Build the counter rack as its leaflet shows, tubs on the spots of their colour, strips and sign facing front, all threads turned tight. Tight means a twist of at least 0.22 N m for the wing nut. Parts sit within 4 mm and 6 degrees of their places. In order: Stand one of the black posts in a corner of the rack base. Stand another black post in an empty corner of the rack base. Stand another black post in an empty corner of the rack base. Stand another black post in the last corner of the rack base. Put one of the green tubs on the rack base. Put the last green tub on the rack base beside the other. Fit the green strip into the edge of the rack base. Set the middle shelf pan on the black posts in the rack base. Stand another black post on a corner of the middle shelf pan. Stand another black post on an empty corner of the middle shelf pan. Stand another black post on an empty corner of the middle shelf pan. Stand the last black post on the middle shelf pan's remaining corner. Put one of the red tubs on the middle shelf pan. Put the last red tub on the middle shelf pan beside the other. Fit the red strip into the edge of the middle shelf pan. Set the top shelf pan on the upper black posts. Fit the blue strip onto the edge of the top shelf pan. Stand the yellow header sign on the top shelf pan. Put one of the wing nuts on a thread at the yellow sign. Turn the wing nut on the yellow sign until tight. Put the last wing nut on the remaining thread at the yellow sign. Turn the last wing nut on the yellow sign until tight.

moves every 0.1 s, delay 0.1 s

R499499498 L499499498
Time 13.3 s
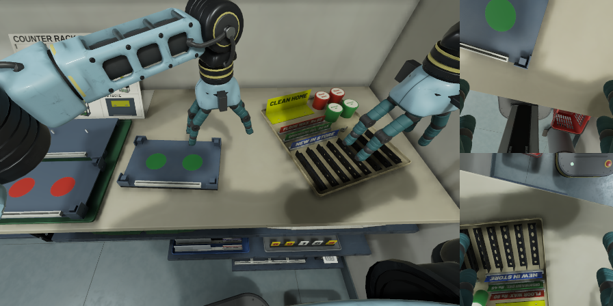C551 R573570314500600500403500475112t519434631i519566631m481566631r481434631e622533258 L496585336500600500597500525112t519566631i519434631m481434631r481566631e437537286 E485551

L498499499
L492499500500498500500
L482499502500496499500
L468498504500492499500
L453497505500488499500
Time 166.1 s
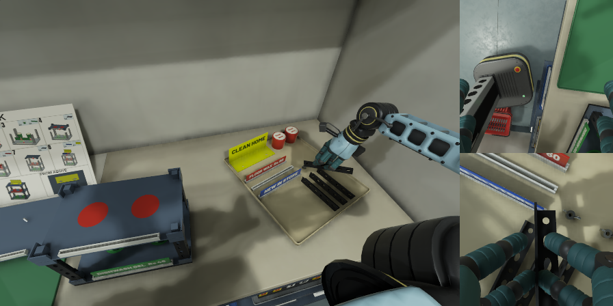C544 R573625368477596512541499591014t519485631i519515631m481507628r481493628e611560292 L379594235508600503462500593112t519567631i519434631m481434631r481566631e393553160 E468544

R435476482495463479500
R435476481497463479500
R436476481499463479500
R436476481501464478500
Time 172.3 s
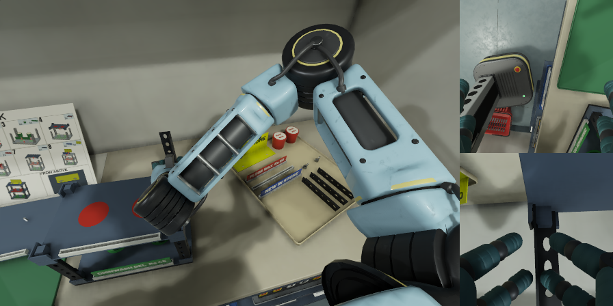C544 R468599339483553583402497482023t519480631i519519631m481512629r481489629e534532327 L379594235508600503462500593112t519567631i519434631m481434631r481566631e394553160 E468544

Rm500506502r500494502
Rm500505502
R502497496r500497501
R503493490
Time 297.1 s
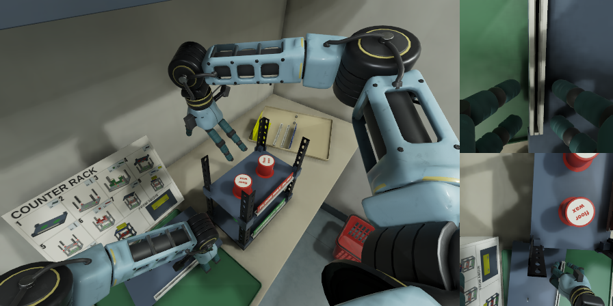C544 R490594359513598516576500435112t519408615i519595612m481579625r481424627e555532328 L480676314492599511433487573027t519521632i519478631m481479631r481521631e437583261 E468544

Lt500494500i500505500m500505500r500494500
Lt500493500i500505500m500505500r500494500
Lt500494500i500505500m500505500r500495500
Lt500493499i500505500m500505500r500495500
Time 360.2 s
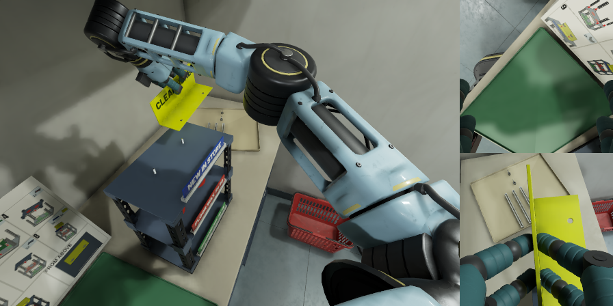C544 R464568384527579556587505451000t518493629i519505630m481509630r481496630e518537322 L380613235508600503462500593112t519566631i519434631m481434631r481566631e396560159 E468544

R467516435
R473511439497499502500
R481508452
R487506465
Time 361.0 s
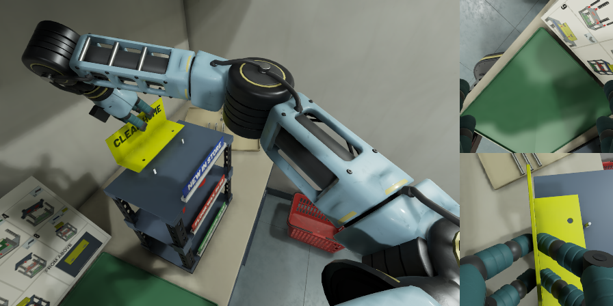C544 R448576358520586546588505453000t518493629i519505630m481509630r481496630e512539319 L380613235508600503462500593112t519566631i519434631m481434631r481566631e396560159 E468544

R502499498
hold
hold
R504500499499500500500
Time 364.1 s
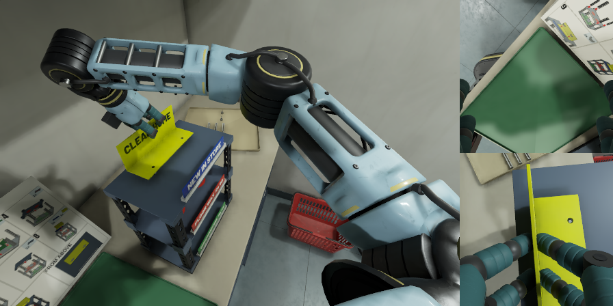C544 R454580355522588542587502452000t519493630i519505630m481508630r481496630e518537322 L380613235508600503462500593112t519566631i519434631m481434631r481566631e396560159 E468544

R502504499
R502505499501500500500
R501505498502500499500
R501506498
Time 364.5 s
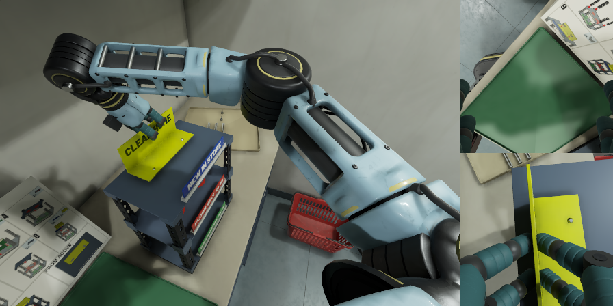C544 R454581355522588542587502452000t519493630i519505630m481508630r481496630e519538323 L380613235508600503462500593112t519566631i519434631m481434631r481566631e396560159 E468544

R501507498
R502507499
hold
hold
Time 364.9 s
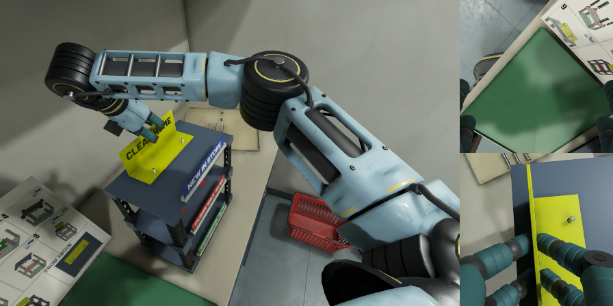C544 R454583355522587544587502452000t519493630i519505630m481508630r481496630e518539323 L380613235508600504462500593112t519566631i519434631m481434631r481566631e396560159 E468544

hold
R502501500500500500500t500513494i500475483m500476486r500519489
Rt500504498i500492496m500493497r500506497
Rt500499500i500501500m500501500r500499500
Rt500497500i500503500m500503500r500497500
Rt500495500i500506500m500505500r500494500
Rt500485501i500516500m500514500r500483500
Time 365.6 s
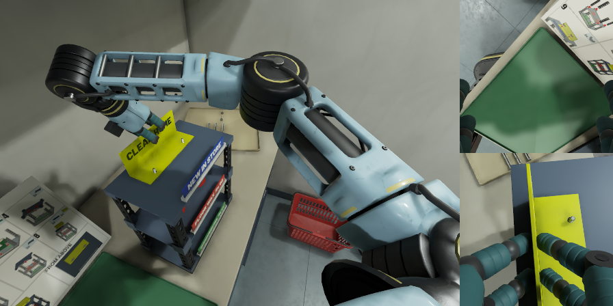C544 R454584355522587544588502452001t519490630i519508631m481511631r481493630e518539323 L380613235508600504462500593112t519566631i519434631m481434631r481566631e396560159 E468544

Rt500488501m500512500
Ri500510500m500508500r500489500
Rr500496500
hold
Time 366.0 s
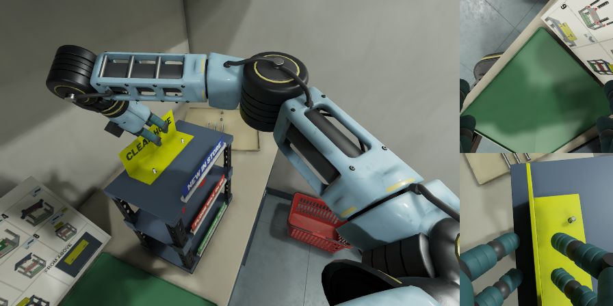C544 R454584355522587544587502452028t519478631i519521631m481522631r481478631e518539323 L380613235508600503462500593112t519566631i519434631m481434631r481566631e396560159 E468544

R502498499
R502492500
R504483501
R508470504500501500500
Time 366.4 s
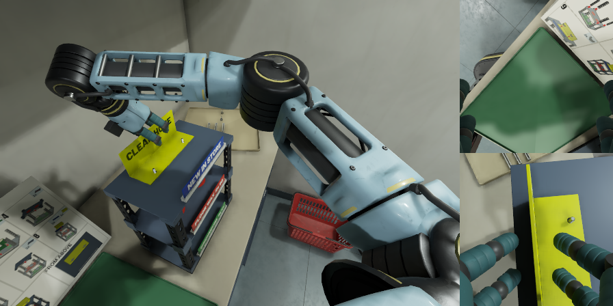C544 R454582355522587544588502452029t519477631i519523631m481523631r481478631e518538323 L380613235508600503462500593112t519566631i519434631m481434631r481566631e396560159 E468544

R516460510500503500500e507475496
R530458523500506500500e517467497
R546464535500508500500e528470503
R560475543500511500500
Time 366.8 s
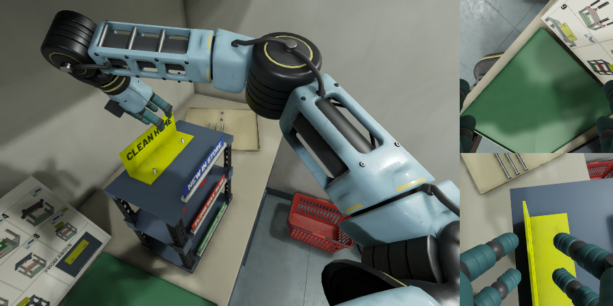C544 R461571360525587543585502448029t519477631i519523631m481523631r481478631e523530323 L380613235508600504462500593112t519566631i519434631m481434631r481566631e396560159 E468544

R569488545500512500500
R574501542500513499500
R576512538500513499500
R576522531500513499500
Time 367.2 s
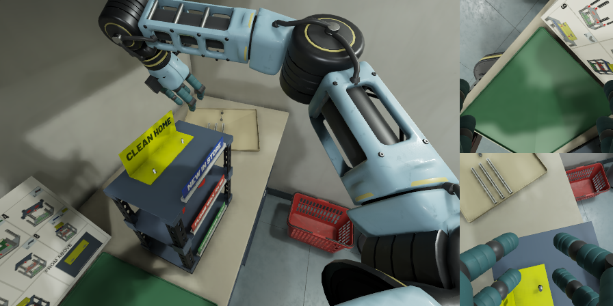C544 R478569372529587540579502439029t519477631i519523631m481523631r481478631e533528325 L380613235508600503463500593112t519566631i519434631m481434631r481566631e395560159 E468544

R575531525500513499500
R574539519500513499500
R572545514500512499500
R570551509500512499500
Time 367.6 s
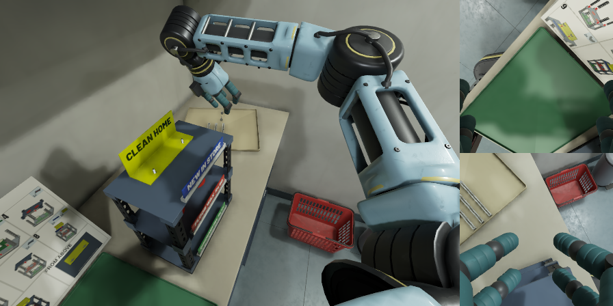C544 R501578380535587536570501429029t519477631i519523631m481523631r481478631e550532329 L380613235508600504462500593112t519566631i519434631m481434631r481566631e395560159 E468544

R567555505500511499500
R564558501500511500500
R561561497499510500500
R559563494499510500500
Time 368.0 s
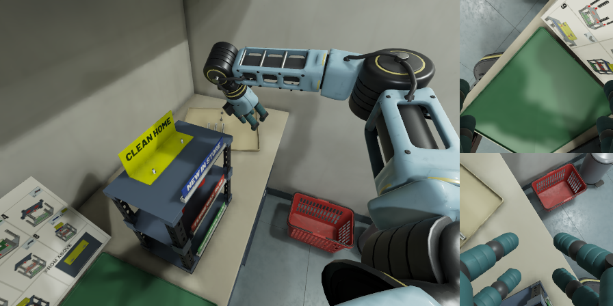C544 R521595382539587532561501421029t519477631i519523631m481523631r481478631e565540329 L379613235508600504462500593112t519566631i519434631m481434631r481566631e395560159 E468544

R557564492499509499500
R555566490500508499500
R552567487500508500500
R550568485500508500500
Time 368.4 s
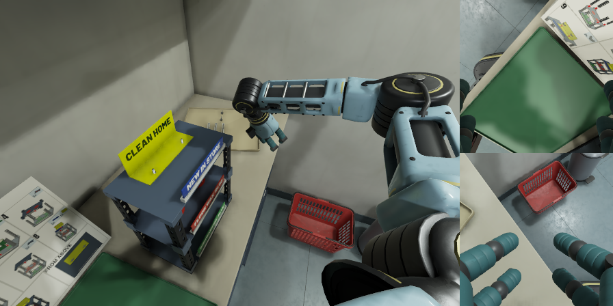C544 R538615380542586527553500416029t519477631i519523631m481523631r481478631e577547326 L379613235508600504462500593112t519566631i519434631m481434631r481566631e395560159 E468544

R548568484500507500500
R543563484500506500500
R538555486500505500500
R529542488500504500500
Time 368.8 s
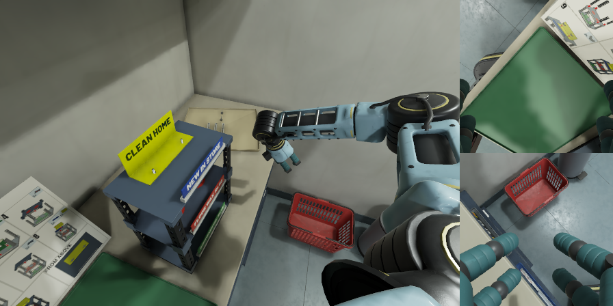C544 R552635375544586524547500412029t519477631i519523631m481523631r481478631e584554323 L379613235508600503462500593112t519566631i519434631m481434631r481566631e395560159 E468544

R521530492500503500500
R512517494
hold
hold
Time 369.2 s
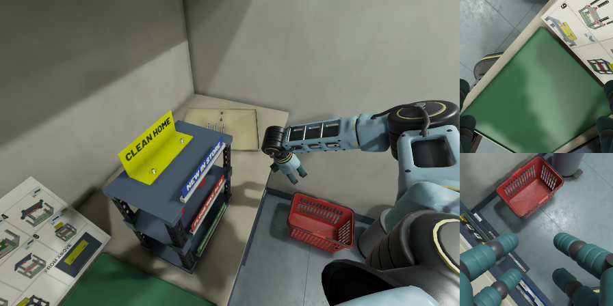C544 R558645373545586522544500410029t519477631i519523631m481523631r481478631e586557321 L379613235508600503462500593112t519566631i519434631m481434631r481566631e395560159 E468544

R501500499
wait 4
R499500499
hold
hold
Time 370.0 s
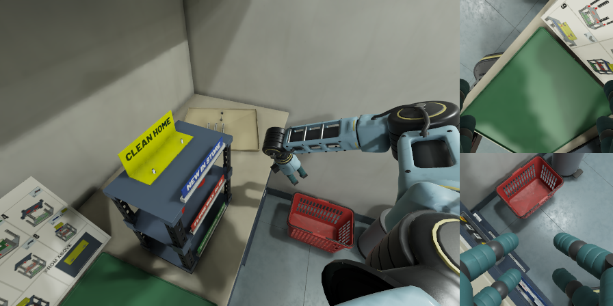C544 R558645373545586522544500410029t519477631i519523631m481523631r481478631e586558321 L379613235508600503462500593112t519566631i519434631m481434631r481566631e395560159 E468544

hold
hold
B500498502
B499494506
B499487512
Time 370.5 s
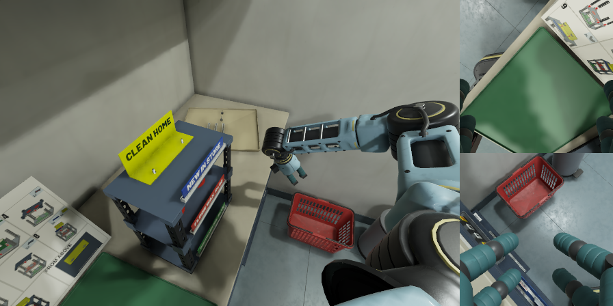C544 R558645373545586522544500410029t519477631i519523631m481523631r481478631e586558321 L379613235508600503462500593112t519566631i519434631m481434631r481566631e395560159 E468544

R502500500 B499480519
B498474525
B497468531
R502500500 B497461537
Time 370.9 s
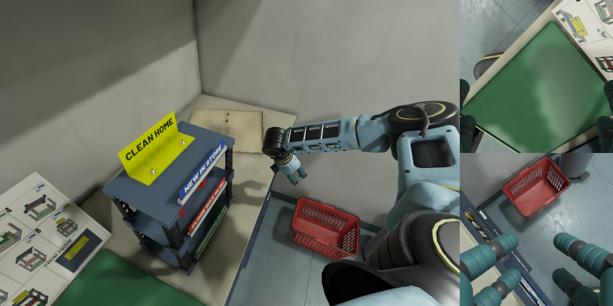C544 R559645373545586522544500410029t519477631i519523631m481523631r481478631e586558320 L380613235508600503462500593112t519566631i519434631m481434631r481566631e393560160 E468544

B498455542
B498450547
B498446552
B497442556
